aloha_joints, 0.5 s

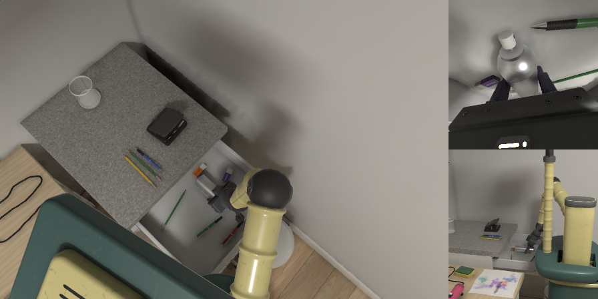R joints -28 59 14 120 142 18 162, 366 355 21, 0 47 -88, -100 0 0, 51. Torso joints 664. Camera 144 115 1274, 28 25 -93, 67 -74 0
[-0.493, 1.034, 0.237, 2.100, 2.477, 0.322, 2.826, 0.47, 0.664]

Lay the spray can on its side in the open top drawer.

[-0.491, 1.033, 0.238, 2.101, 2.476, 0.319, 2.826, 0.59, 0.664]
